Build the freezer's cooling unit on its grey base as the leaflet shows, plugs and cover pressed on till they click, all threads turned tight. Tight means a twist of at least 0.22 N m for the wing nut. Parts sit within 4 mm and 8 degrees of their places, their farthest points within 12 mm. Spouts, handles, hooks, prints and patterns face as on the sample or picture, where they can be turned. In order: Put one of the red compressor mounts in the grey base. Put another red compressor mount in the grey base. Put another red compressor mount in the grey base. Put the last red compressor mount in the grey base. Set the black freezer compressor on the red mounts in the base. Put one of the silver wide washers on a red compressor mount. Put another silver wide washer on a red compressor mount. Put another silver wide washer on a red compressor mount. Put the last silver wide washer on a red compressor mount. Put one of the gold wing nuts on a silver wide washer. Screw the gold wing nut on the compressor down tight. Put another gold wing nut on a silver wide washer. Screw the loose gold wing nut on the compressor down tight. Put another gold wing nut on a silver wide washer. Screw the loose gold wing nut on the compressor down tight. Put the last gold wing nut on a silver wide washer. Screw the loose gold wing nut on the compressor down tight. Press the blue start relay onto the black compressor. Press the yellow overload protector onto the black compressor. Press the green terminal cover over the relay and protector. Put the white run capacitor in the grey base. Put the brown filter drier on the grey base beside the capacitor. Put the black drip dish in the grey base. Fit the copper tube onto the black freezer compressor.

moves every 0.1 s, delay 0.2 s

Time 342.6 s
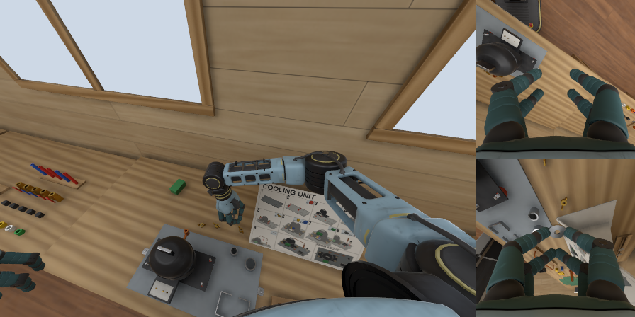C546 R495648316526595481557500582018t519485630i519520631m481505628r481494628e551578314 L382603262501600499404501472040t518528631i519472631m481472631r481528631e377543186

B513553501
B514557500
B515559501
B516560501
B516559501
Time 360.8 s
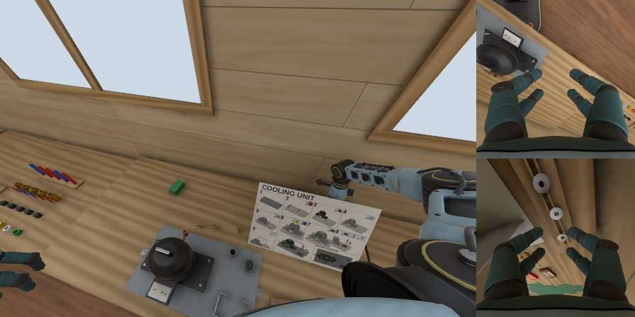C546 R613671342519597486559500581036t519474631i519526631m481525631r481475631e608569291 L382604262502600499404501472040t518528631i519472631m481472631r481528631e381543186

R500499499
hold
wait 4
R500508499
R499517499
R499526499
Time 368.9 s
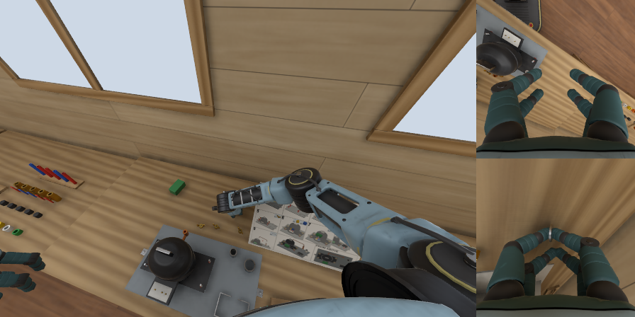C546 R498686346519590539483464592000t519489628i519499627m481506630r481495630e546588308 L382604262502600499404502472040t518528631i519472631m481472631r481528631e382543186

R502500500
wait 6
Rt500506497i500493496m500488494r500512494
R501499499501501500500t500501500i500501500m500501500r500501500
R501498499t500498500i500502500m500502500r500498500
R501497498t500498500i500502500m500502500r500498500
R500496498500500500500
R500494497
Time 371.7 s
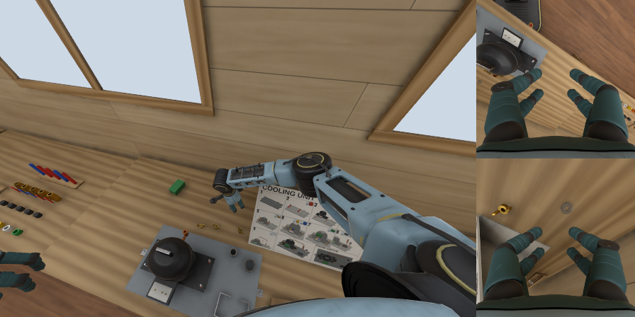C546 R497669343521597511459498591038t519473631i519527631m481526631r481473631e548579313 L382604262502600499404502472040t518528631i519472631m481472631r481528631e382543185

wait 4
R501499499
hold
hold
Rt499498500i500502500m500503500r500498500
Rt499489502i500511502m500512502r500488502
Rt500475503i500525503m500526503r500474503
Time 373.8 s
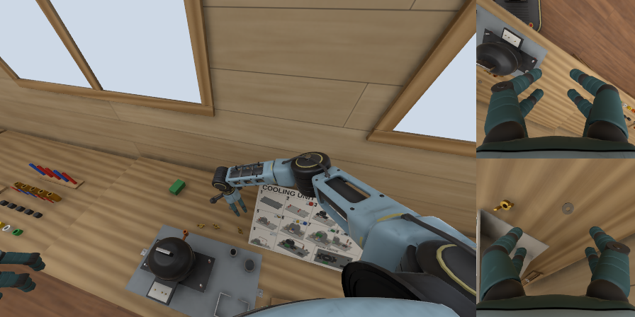C546 R496670344521597512450500587093t518446631i519555632m481555632r481445632e547579313 L382604262502600499404502472040t518528631i519472631m481472631r481528631e382543185

R493510512501459500500t500513490i500488494m500489496r500511496
R493511512500459500500t500518483i500487488m500488490r500511490
R493511512500458500500t500515485i500483483m500484484r500516484
R494511511500460501500t500511489i500486485m500485484r500515484e498501500
R494510511500462501500t500503495i500489488m500488487r500512487
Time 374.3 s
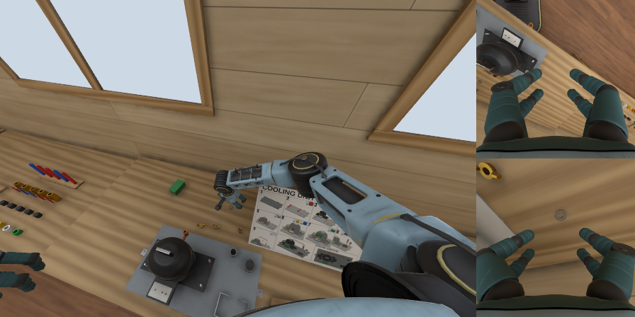C546 R493674349513597521414501551056t519467618i519539624m481541626r481459626e546579313 L382604262502600499404502472040t518528631i519472631m481472631r481528631e382543185

R495508509500468501500t500502497i500496495m500496494r500505494
R497505507500476500500i500498497m500497497r500503497
R498503503500485500500i500499500m500499500
R500501501t500504498i500493497m500493497r500507497
Rt500500501i500500499m500499499r500501499
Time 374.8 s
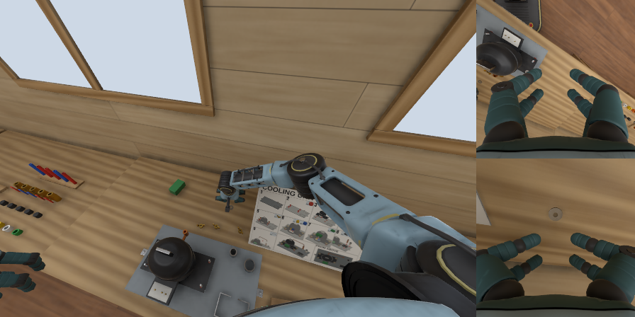C546 R490678354501597524400501503036t519474610i519526611m481527612r481473611e546580312 L382604262502600499404502472040t518528631i519472631m481472631r481528631e382543185

Rt500499501i500501500m500500499
hold
Rt500499500
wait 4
R501505499
R501512499
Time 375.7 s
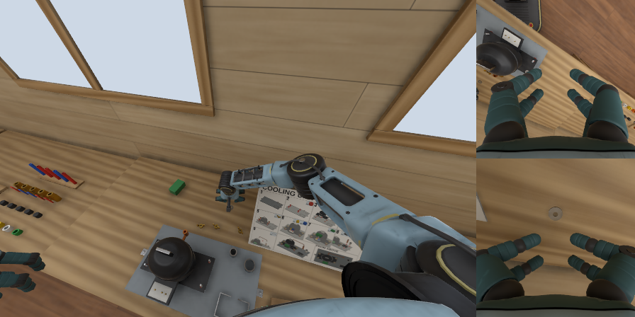C546 R490678354501597524400500501036t519474610i519526610m481526610r481474610e546580312 L382604262502600499404502472040t518528631i519472631m481472631r481528631e382543185

R501520499
R502524499
R502525499
R502523499
R501518499
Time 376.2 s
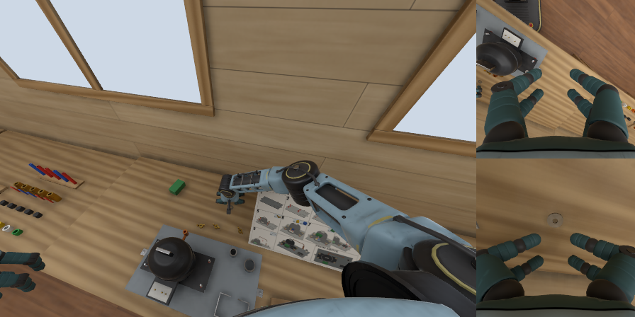C546 R490686354501597524400501501036t519474610i519526610m481526610r481474610e542585309 L382604262502600499404502472040t518528631i519472631m481472631r481528631e382543185

R501513499
R501508499
hold
hold
hold
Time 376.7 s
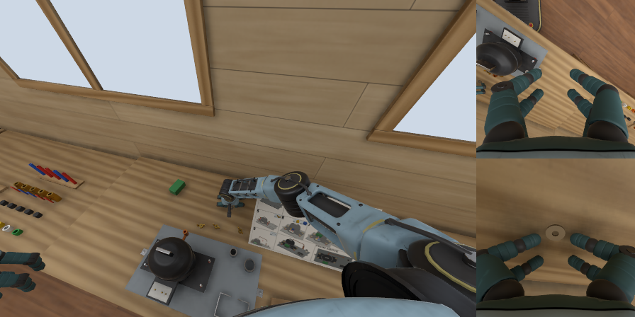C546 R490692354501597524400500501036t519474610i519526610m481526610r481474610e538590305 L383604262502600499404502472040t518528631i519472631m481472631r481528631e382543185

hold
hold
R502500499
hold
hold
R501501499
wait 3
Rt500504499i500496499m500497499r500503499
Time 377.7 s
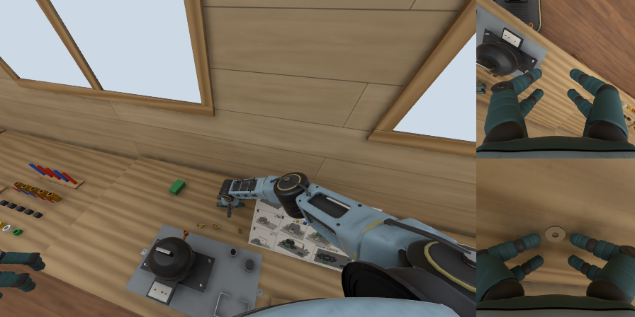C546 R490692354501597524400500501036t519474610i519526610m481526610r481474610e538590305 L383604262502600499404502472040t518528631i519472631m481472631r481528631e382543186

hold
R502500499m500497499
Rt500505500i500495500m500494499r500506499
Rt500505500i500495500
R501500499t500505500i500495500m500495500r500505500
Rt500505500i500495500m500495500r500505500
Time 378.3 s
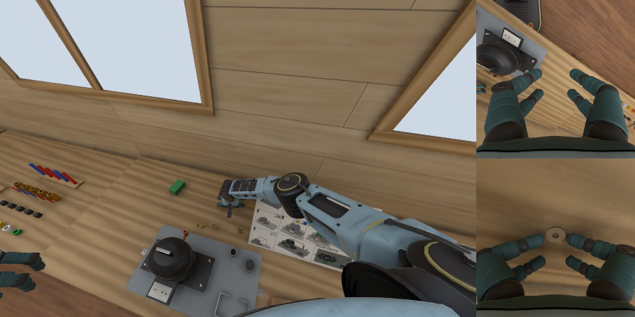C546 R490692354501597524400500501023t519481609i519520609m481520609r481480609e538590305 L383604262502600499404502472040t518528631i519472631m481472631r481528631e382543186

Rt500505500i500495500m500495500r500505500
R501500499t500505500i500495500m500495500r500505500
Rt500505500i500495500m500495500r500505500
Rt500500499i500501500m500495500r500505500
Rt500500499i500500499m500495500r500505500
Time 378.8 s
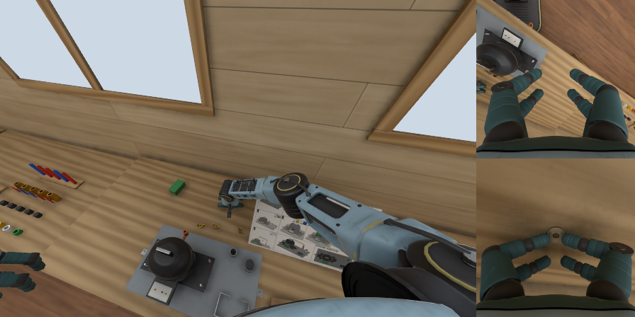C546 R490692354501597524400500501013t519486610i519515609m481514609r481486609e538590305 L382604262502600499404502472040t518528631i519472631m481472631r481528631e382543186

Ri500500499m500495500r500505500
Rm500495500r500505500
Rm500497500r500503500
Rt500502499i500497499m500499498r500501498
Rt500503498i500496498m500498497r500502497
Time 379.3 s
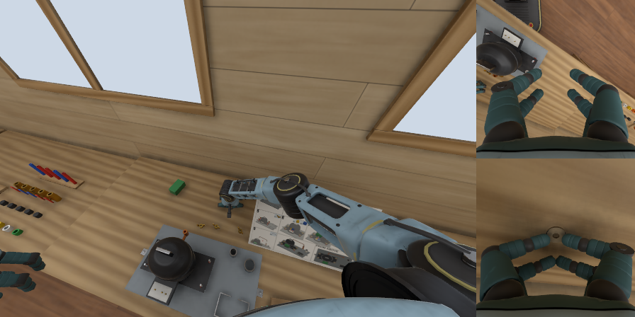C546 R490692354501597524400500501013t519486609i519515609m481507609r481493609e538590305 L382604262502600499404502472040t518528631i519472631m481472631r481528631e382543186

hold
Ri500495498m500497498r500503498
hold
R501501499
hold
R501500499
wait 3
R502496499
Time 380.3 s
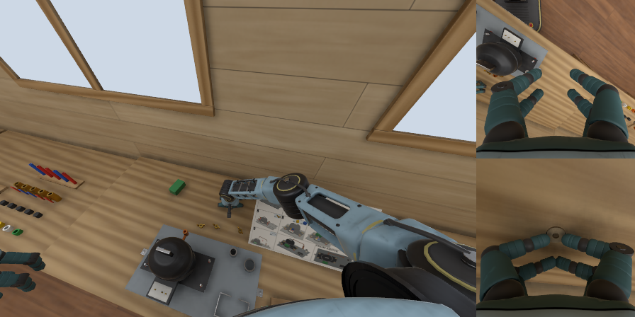C546 R490692354501597524400500501013t519486609i519515609m481506608r481494608e537590305 L382604262502600499404502472040t518528631i519472631m481472631r481528631e382543186

R502492499
R502489500
R501488499t500503499i500496498m500499499r500502499
R501488499t500502499i500497498r500501500
R501488499
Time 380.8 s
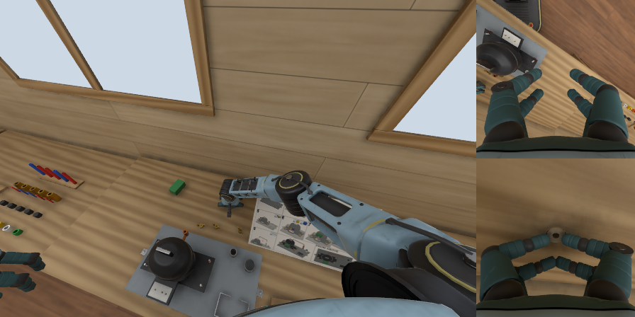C546 R490690354501597524400500501013t519486609i519515609m481506608r481494608e539589306 L383604262502600499404502472040t518528631i519472631m481472631r481528631e382543186

R501491499t500502499m500499500
Rr500501499
hold
hold
R500494493500496501500
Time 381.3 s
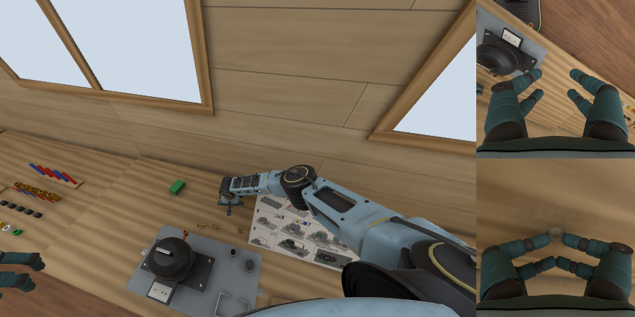C546 R490686353501597524400500501013t519486609i519515609m481507608r481493608e542586309 L382604262502600499404502472040t518528631i519472631m481472631r481528631e382543185

R499488486500492501500
R496476472500485500500
R495465459500479500500
R493456448500474500500e528467517
R492452442500471500500i500496497e523464515
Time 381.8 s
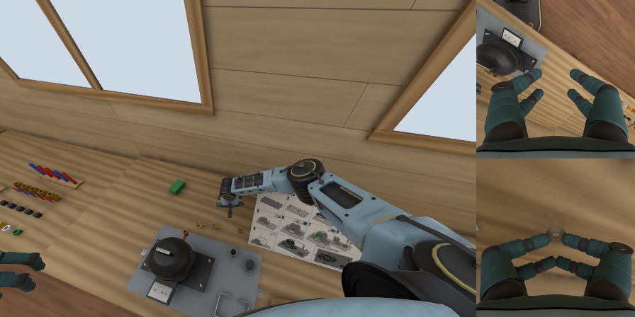C546 R489681348498597524400500490013t519486609i519515609m481507608r481493608e546583311 L383604262502600499404502472040t518528631i519472631m481472631r481528631e382543185

R492450440499470499500m500498499r500502499e517465512
R492450440499469499500t500503499i500495497m500498498
R491451442499470499500m500497498r500503498
R492454444499471500500
R493459451499474500500
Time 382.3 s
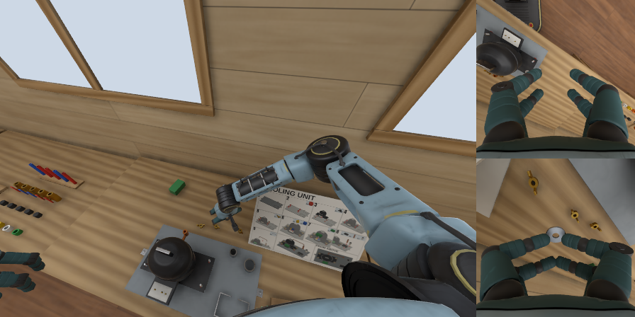C546 R484659322487597521416500446013t519486610i519515609m481506608r481493608e557567318 L382604262502600499404502472040t518528631i519472631m481472631r481528631e382543186

R495466459499478500500
R496476471499485499500
R498484480500490499500
hold
R500496494500497500500i500496498m500499499r500501499
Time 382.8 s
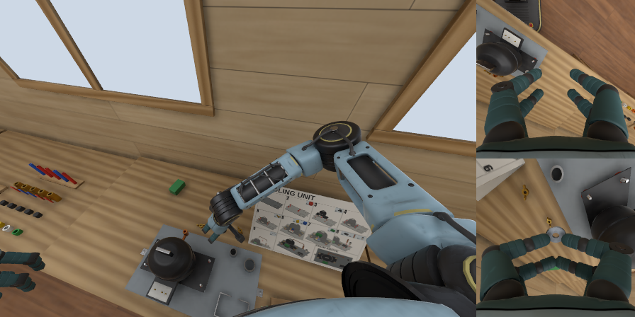C546 R481645306482597517435501424013t519486610i519515609m481506608r481494608e557559319 L382604262502600499404502472040t518528631i519472631m481472631r481528631e381543186

R501499498t500502498i500497498
hold
hold
Rt500502499 B499501500
B494506500
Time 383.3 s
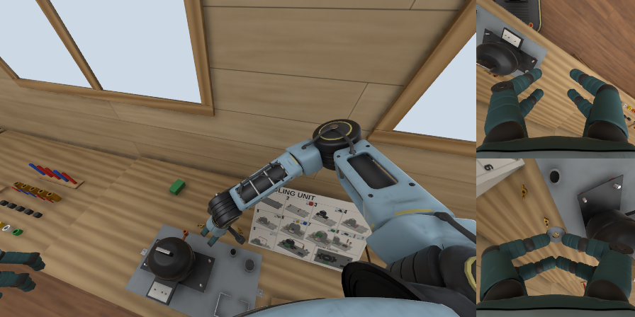C546 R481644304481597516437501423013t519486609i519515609m481507608r481493608e557559319 L382604262502600499404502472040t518528631i519472631m481472631r481528631e381543186

B484516500
B473528500
B465537500
B461542500
B460542500
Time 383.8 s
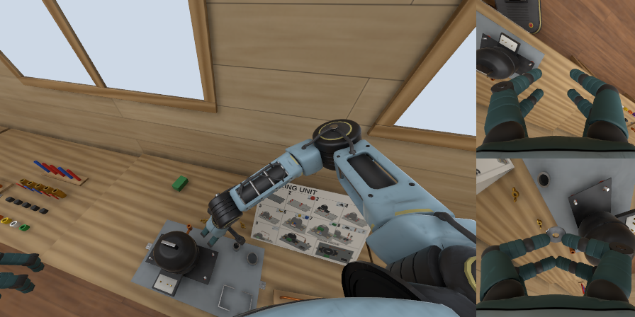C546 R481645303481597515437500423013t519486609i519515609m481507608r481493608e557559318 L382603260501600499404501472040t518528631i519472631m481472631r481528631e381542184

B464537500
B472529500
B483518500
hold
hold
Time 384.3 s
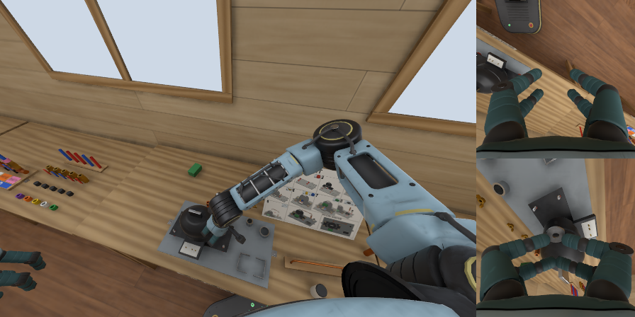C545 R482644306482597517437501423013t519486609i519515609m481507608r481493608e559559321 L383604263502600500404502472040t518528631i519472631m481472631r481528631e383543189

hold
hold
R498499496500500500500
hold
hold
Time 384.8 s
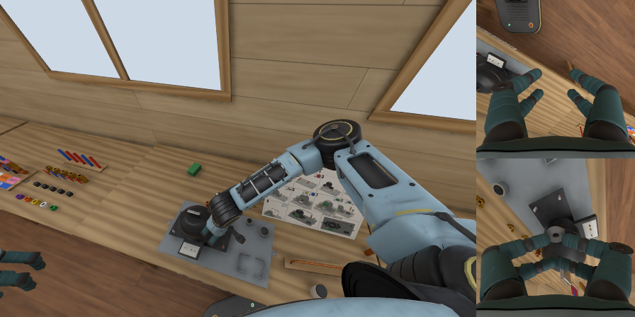C546 R481645304481597516437500423013t519486609i519515609m481507608r481493608e557559317 L382603262502600499404501472040t518528631i519472631m481472631r481528631e381543185

hold
hold
hold
hold
hold
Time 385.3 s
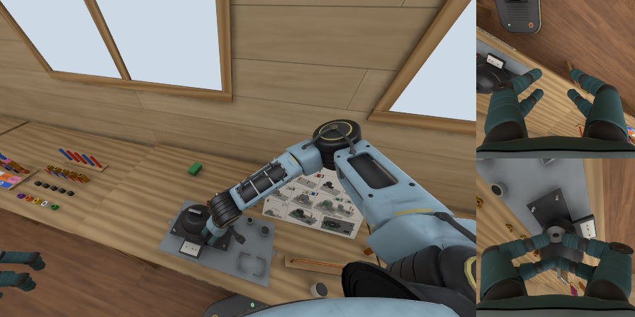C546 R481645304481597516437500423013t519486609i519515609m481507608r481493608e557559319 L382604262502600499404502472040t518528631i519472631m481472631r481528631e381543186

R500505498
R500513498
R499529499
R499541499
R500551499
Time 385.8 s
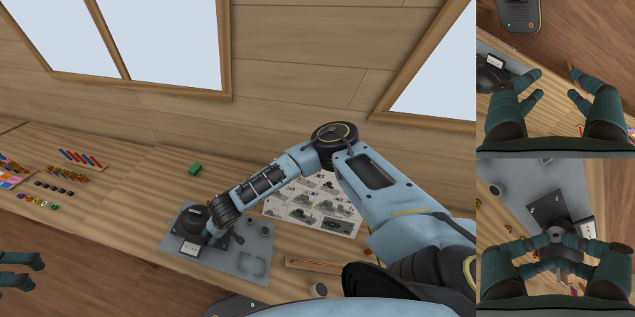C546 R481647304481597516437500423013t519486609i519515609m481507608r481493608e557560319 L382604262502600499404502472040t518528631i519472631m481472631r481528631e382543186

R500553498500500500500
R501548498i500496498
R502539499t500503499
R502528499i500495497e493514495
R502518499t500503498m500498498r500503498
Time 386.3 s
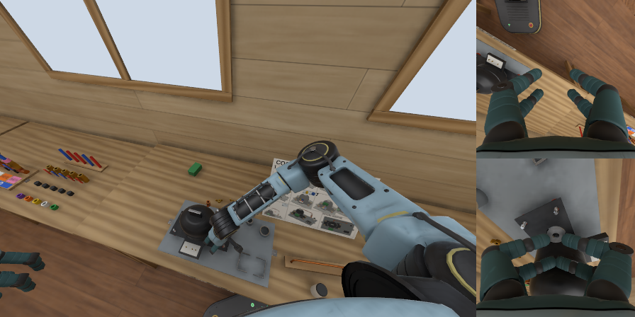C546 R480668304482597515437500423013t519486609i519515609m481507608r481493608e552572316 L382604262502600499404502472040t518528631i519472631m481472631r481528631e382543186

R502509500
Rt500503498i500496497m500499499r500501499
Rt500502499i500497498m500499500
R501500499
hold
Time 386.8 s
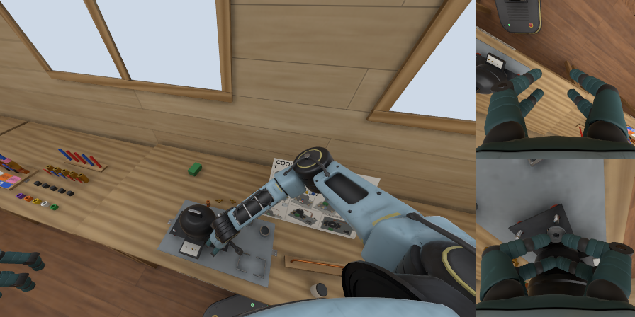C546 R480674304482597516437500423013t519486609i519515609m481507608r481493608e550576315 L382604262502600499404502472040t518528631i519472631m481472631r481528631e382543186

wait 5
R501501499
R501502499
R501504499
R501505499
R501506499
R502506499
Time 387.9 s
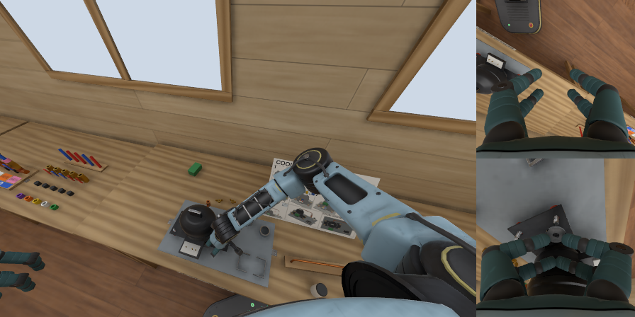C546 R480675304482597516437500423013t519486610i519515609m481507608r481493608e550577314 L382604262502600499404502472040t518528631i519472631m481472631r481528631e382543186

R502506499
R502506499
R501506498
R501505498
R501504499
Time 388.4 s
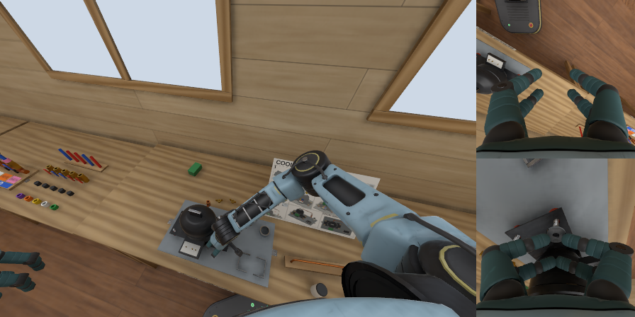C546 R480678304482597516437500423013t519486610i519515609m481507608r481493608e549579313 L382604262502600499404502472040t518528631i519472631m481472631r481528631e382543186

R501503499
R502502499
R502502499
hold
R501502499
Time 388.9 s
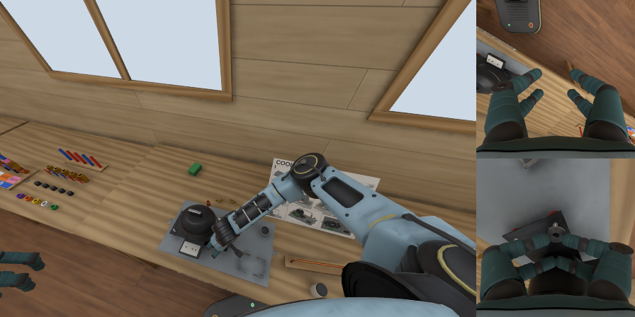C546 R480680304482597516437500423013t519486610i519515609m481507608r481493608e549580313 L382604262502600499404502472040t518528631i519472631m481472631r481528631e382543186

R500502500
hold
R499501501
R500501500
R500502500
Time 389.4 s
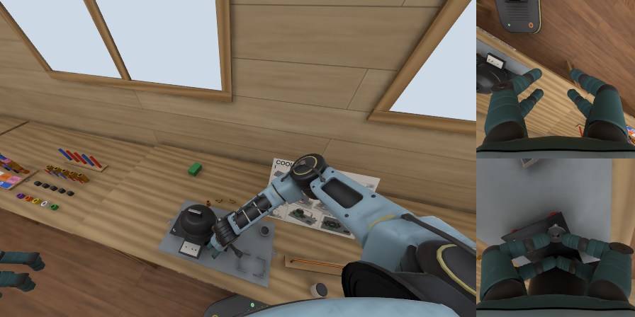C546 R480681304482597516437500423013t519486610i519515609m481507608r481493608e549580313 L382604262502600499404502472040t518528631i519472631m481472631r481528631e382543186

R501502500
R501503499
R501504499
R501504499
R501504500
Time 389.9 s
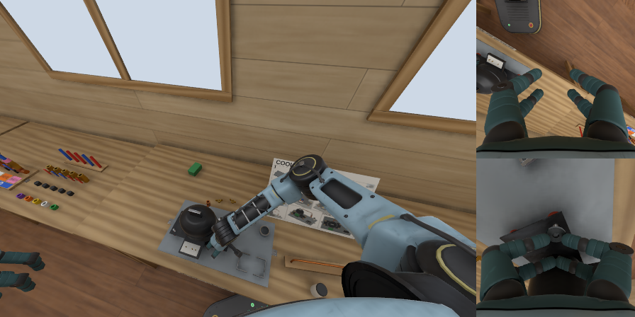C546 R480681304482597516437500423013t519486610i519515609m481507608r481493608e548581312 L382604262502600499404502472040t518528631i519472631m481472631r481528631e381543186

R501504500
R501503499
hold
hold
hold
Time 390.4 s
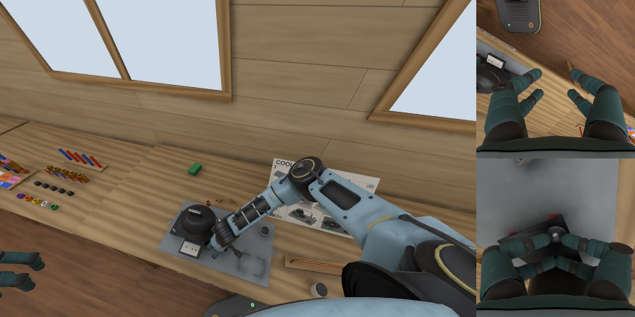C546 R480683304482597516437500423013t519486610i519515609m481507608r481493608e548582312 L382604262502600499404502472040t518528631i519472631m481472631r481528631e381543186

Ri500498499r500501500
R501499500t500501500i500499500m500499500
R501498500t500499500i500501500m500501500r500499500
R501496500t500496500i500504500m500504500r500497500
R502491499t500494500i500506500m500506500r500494500
R505483501500501500500m500510500r500490500
R518473507499506499500t500491501i500509502m500516501r500484501
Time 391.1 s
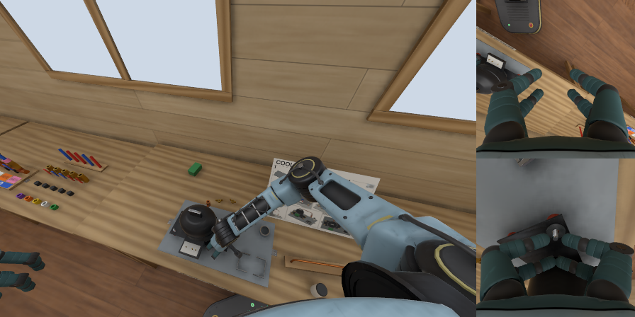C546 R480683304482597516437500423015t519485610i519516609m481508608r481492608e548582312 L382604262502600499404502472040t518528631i519472631m481472631r481528631e382543186

R533465513499512499500i500506501m500513502r500486502
R547459519498517498500t500495500m500509501e546468511
R554455521498520498500e553464507
R557454523497521498500e556464501
R558454523497522498500e558463495
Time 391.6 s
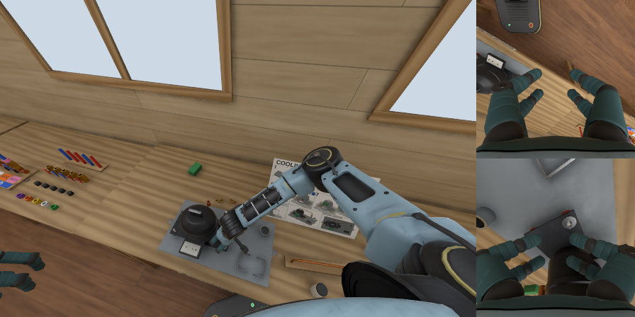C546 R491670309485597516427500432035t519474610i519525610m481524610r481475610e563571316 L383604262502600499404502472040t518528631i519472631m481472631r481528631e382543186

R558454523497522498500
R558453523497521498500
R558453523496521498500
R558454523496521498500
R558454523496522498500
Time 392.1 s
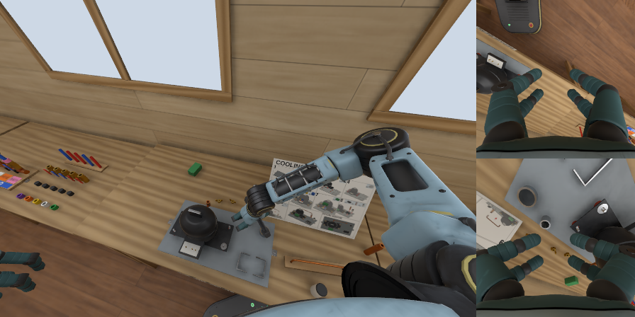C546 R515650319492598516409499458036t519474610i519526610m481526610r481474610e589557310 L382604262502600499404502472040t518528631i519472631m481472631r481528631e381543186

R558454523496522498500
R558454523496522499500
R557454523496521499500
R556455522496520499500
R553457521497520499500
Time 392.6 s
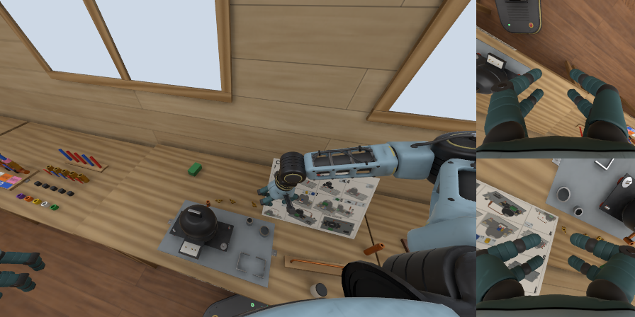C546 R537633328497599512401499485036t519474610i519526610m481526610r481474610e606551297 L382604262502600499404502472040t518528631i519472631m481472631r481528631e381543186

R547463519497518499500
R539469516498515499500
R528478511498510499500
R519485507499507500500
R510492503
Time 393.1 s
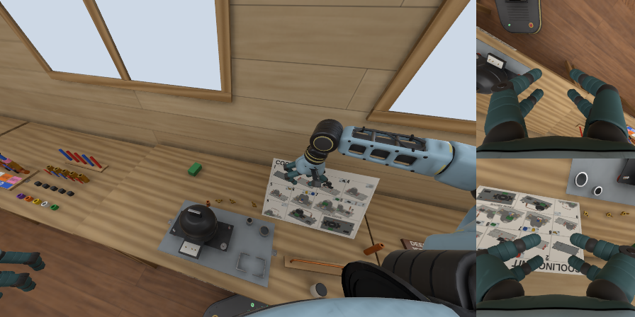C546 R557616337500600508401499512036t519474610i519526610m481526610r481474610e615551283 L382604262502600499404502472040t518528631i519472631m481472631r481528631e381543186

hold
hold
hold
hold
hold
R500500499
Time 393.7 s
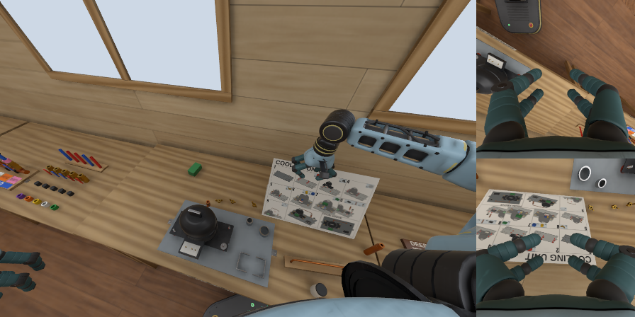C546 R562612339501600507402499518036t519474610i519526610m481526610r481474610e616551281 L382604262502600499404501472040t518528631i519472631m481472631r481528631e381543186

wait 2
B503497500
B510489500
B521477500
R503502503499500500500 B530466500
B536459500
B539457499
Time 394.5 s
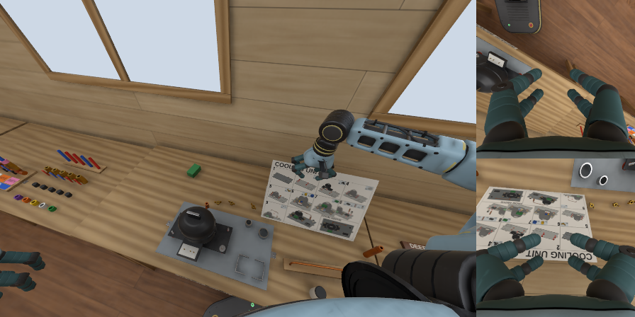C545 R563611340501600508402500518036t519474610i519526610m481526610r481474610e618551284 L383604263502600500404502472040t518528631i519472631m481472631r481528631e383543189

B537459499
B531466500
B521476500
B510489500
hold
